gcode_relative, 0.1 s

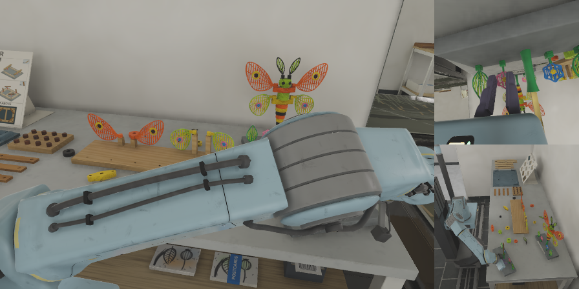R 457 -555 69, 63 26 -73, -38 93 0, 17. Base. Camera -126 -317 464, 88 13 -45, 16 -99 4

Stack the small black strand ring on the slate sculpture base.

G91 G1 X-0.3 Y-0.1 Z13.0
